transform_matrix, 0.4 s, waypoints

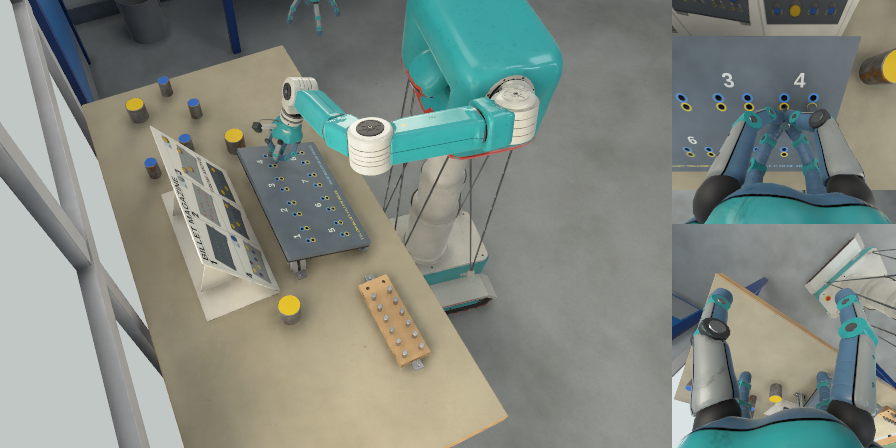R 322 -399 215, 0 0 -100, 0 100 0, 126, tips 0 -73 123, 72 0 123, 0 72 123, -72 0 123. L 522 21 128, 34 6 -94, 77 -58 25, 6, tips 0 9 122, 9 0 122, 0 -10 122, -11 0 122. Base. Camera 625 998 1303, -14 -52 -84, -97 26 0
right matrix: -1.000 0.000 -0.002 0.322 0.000 1.000 0.000 -0.399 0.002 0.000 -1.000 0.215; gripper: 0.126; thumb: 0.000 -0.073 0.123; index: 0.072 0.000 0.123; middle: 0.000 0.072 0.123; ring: -0.072 0.000 0.123
left matrix: 0.532 0.775 0.342 0.522 0.811 -0.583 0.059 0.021 0.245 0.246 -0.938 0.128; gripper: 0.006; thumb: 0.000 0.009 0.122; index: 0.009 0.000 0.122; middle: 0.000 -0.010 0.122; ring: -0.011 0.000 0.122
base: 0.000 0.000 0.000

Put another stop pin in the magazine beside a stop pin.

right matrix: -1.000 0.000 -0.001 0.322 0.000 1.000 0.000 -0.399 0.001 0.000 -1.000 0.215
left matrix: 0.532 0.775 0.342 0.526 0.811 -0.582 0.059 0.022 0.245 0.246 -0.938 0.120; gripper: 0.000; thumb: -0.001 -0.005 0.113; index: -0.012 -0.001 0.107; middle: -0.002 0.012 0.107; ring: 0.012 -0.001 0.106
